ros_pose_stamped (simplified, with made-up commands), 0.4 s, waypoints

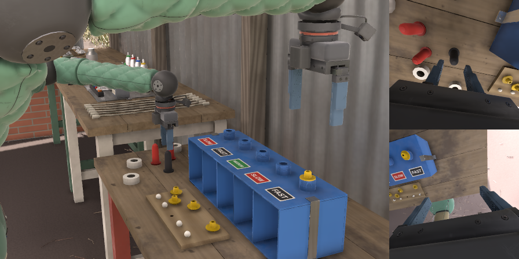R 721 -438 400, 0 0 -100, 0 -100 0, 110. L 699 342 100, 0 0 -100, 0 -100 0, 46. Base. Camera 237 -1101 611, 35 89 -29, 93 -37 -2
right_pose: {position: {x: 0.7211, y: -0.4379, z: 0.3997}, orientation: {x: -1.000, y: 0.000, z: 0.001, w: 0.001}}
right_gripper: {position: 0.1100}
left_pose: {position: {x: 0.6992, y: 0.3416, z: 0.1002}, orientation: {x: 1.000, y: 0.001, z: 0.000, w: 0.001}}
left_gripper: {position: 0.0463}
base: {forward: 0.0000, left: 0.0000, turn_left: 0.000}

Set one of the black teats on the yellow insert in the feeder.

left_pose: {position: {x: 0.6999, y: 0.3417, z: 0.0172}, orientation: {x: 1.000, y: 0.001, z: 0.000, w: 0.001}}
base: {forward: 0.0001, left: 0.0000, turn_left: 0.000}
